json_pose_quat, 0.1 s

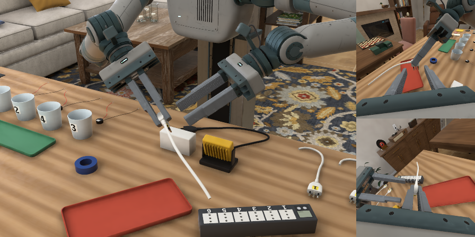R 691 301 196, 17 77 -61, 67 -55 -50, 12. L 648 337 206, 68 -54 -50, -63 -78 0, 60. Camera 1270 784 605, -70 -53 -48, -60 80 -1
{"right": {"position": [0.691, 0.301, 0.196], "rotation": [0.376, -0.847, -0.293, -0.233], "gripper": 0.012}, "left": {"position": [0.648, 0.337, 0.206], "rotation": [0.166, 0.817, -0.287, 0.472], "gripper": 0.060}}

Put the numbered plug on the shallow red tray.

{"right": {"rotation": [0.377, -0.847, -0.293, -0.234], "gripper": 0.000}, "left": {"position": [0.665, 0.324, 0.194], "rotation": [0.169, 0.816, -0.290, 0.471], "gripper": 0.056}}
